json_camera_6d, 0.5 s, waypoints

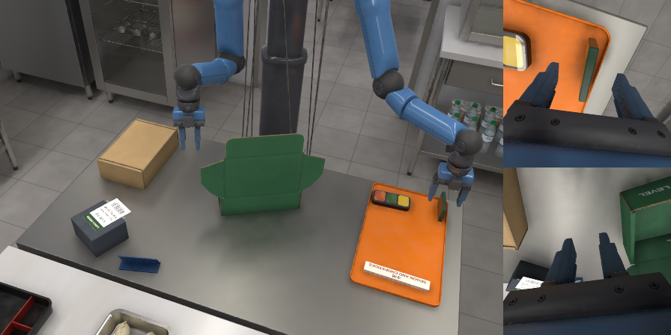R -194 -70 1533, -1 90 44, 100 -1 5, 34. L 603 97 1506, -3 75 66, 97 19 -17, 76. Base. Camera 1111, 3 -75 -66
{"right": {"position": [-0.194, -0.070, 1.533], "rotation": [-0.052, -0.437, 0.898, 0.999, -0.011, 0.052], "gripper": 0.034}, "left": {"position": [0.603, 0.097, 1.506], "rotation": [0.251, -0.637, 0.729, 0.967, 0.190, -0.167], "gripper": 0.076}, "base": [0.000, 0.000, 0.000]}

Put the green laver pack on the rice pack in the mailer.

{"right": {"position": [-0.194, -0.070, 1.534], "rotation": [-0.052, -0.436, 0.898, 0.999, -0.010, 0.052], "gripper": 0.034}, "left": {"position": [0.603, 0.108, 1.515], "rotation": [0.247, -0.636, 0.731, 0.968, 0.188, -0.164], "gripper": 0.067}, "base": [0.000, 0.000, 0.000]}
